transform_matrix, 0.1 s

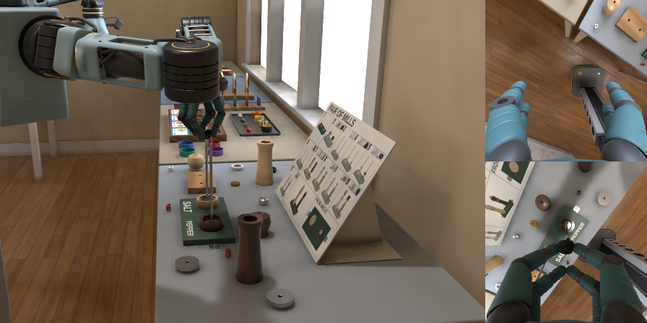R 367 -252 245, 1 -7 -100, -100 -6 0, 16, tips 18 -15 131, 19 17 131, -19 8 128, -19 -7 128. L 355 299 341, 0 0 -100, 0 -100 0, 112, tips 19 66 131, 19 -66 131, -19 -66 131, -19 66 131. Base. Camera -269 -1203 542, 59 75 -31, 79 -62 1
right matrix: 0.057 -0.998 0.005 0.367 -0.996 -0.057 -0.073 -0.252 0.073 -0.001 -0.997 0.245; gripper: 0.016; thumb: 0.018 -0.015 0.131; index: 0.019 0.017 0.131; middle: -0.019 0.008 0.128; ring: -0.019 -0.007 0.128
left matrix: 1.000 0.000 -0.002 0.355 0.000 -1.000 0.001 0.299 -0.002 -0.001 -1.000 0.341; gripper: 0.112; thumb: 0.019 0.066 0.131; index: 0.019 -0.066 0.131; middle: -0.019 -0.066 0.131; ring: -0.019 0.066 0.131
base: 0.000 0.000 0.000

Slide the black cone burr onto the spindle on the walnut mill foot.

right gripper: 0.001; thumb: 0.018 -0.010 0.129; index: 0.019 0.005 0.127; middle: -0.019 0.007 0.128; ring: -0.019 -0.006 0.128
